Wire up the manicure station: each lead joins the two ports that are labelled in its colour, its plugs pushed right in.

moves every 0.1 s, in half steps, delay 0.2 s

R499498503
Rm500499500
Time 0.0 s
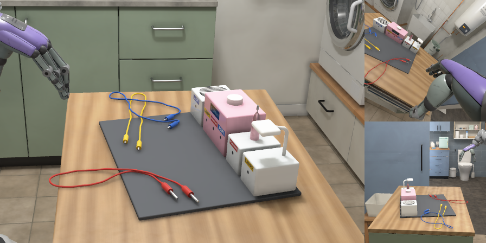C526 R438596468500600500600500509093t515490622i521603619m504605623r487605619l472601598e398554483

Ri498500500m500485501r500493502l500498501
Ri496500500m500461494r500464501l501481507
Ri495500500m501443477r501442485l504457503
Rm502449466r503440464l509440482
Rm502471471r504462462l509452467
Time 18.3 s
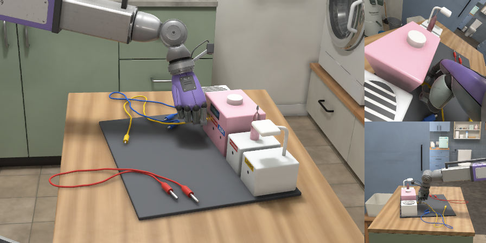C526 R514660568513597522527518405000t516538604i519556603m507533570r492529564l483531557e472603585

R497498497t502506497i501496498r500500499
R497498497501500502500t499500500i500501500r500501500
Rt499499500r499500500
R497500499r500500499
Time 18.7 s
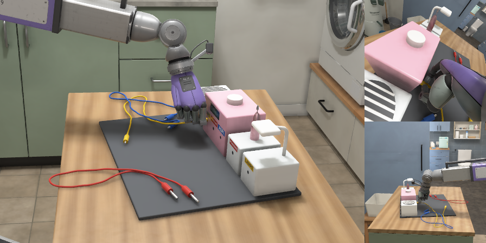C526 R514660568513597522527518405000t517537605i519557604m507533570r493529564l483531557e472603585

Rt500499500i500501500r500500499
Rt500497500i500502500
R497498499t500493499i499507501m500500504r500500503l500499504
R496492500t500491500i498508501m500501507r499501507l500500504
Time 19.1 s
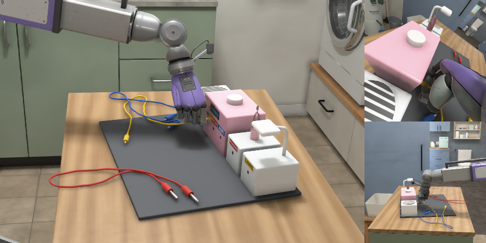C526 R514660568512597522527518405000t517535605i519559604m507533570r493529564l483531557e472603585

R492484497t501496500i499505501m500502509r499500505l500500509
R480474493t501500499m500501506r499500503l500500504
R470466488500502500500i500499500m499500507r500501503l500500506
R462466474499510498500m499501506r500501503l500500505
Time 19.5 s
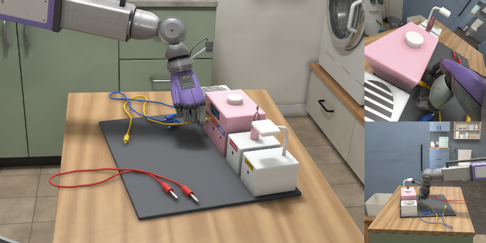C526 R512657568512597522527518405006t517529605i518566605m507534578r492529571l482531564e470600584

R462476457499520498500t500501500r500501503
R472488432501534497500m500501503r500501503l500501502
R485498416501546497500m500501503r500501503l500501502
R495506403500556496500m500501502l500501502
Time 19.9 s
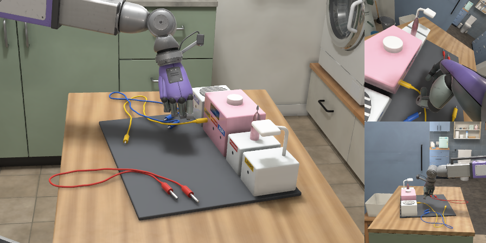C526 R505652559516597520514518403005t518530604i518565605m506535584r492531576l482531568e464596579

R500510399499562496500l500501502
R501510397497564497500m500501501l500501502
R502510399497562497500m500501501
R502510399497562497500
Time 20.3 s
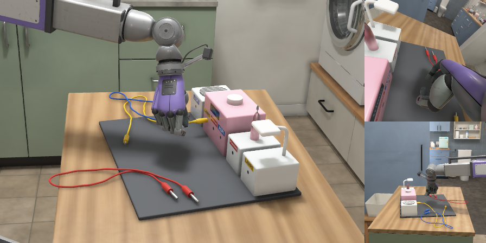C526 R505654538526596511472518406005t517530604i518565605m506535586r492531578l482532570e472598566

R502510399497562497500
R501510401493562498500
R502510405490560502500
R503516419491550504500
